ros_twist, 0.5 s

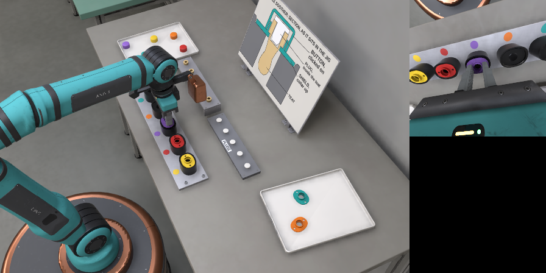R 378 195 915, 0 0 -100, -28 96 -1, 22. Camera 407 -778 2003, 6 63 -78, 99 -13 -4

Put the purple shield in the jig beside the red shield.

twist: {linear: {x: -0.001, y: 0.000, z: -0.013}, angular: {x: 0.00, y: 0.00, z: 0.00}}
gripper: {position: 0.000}
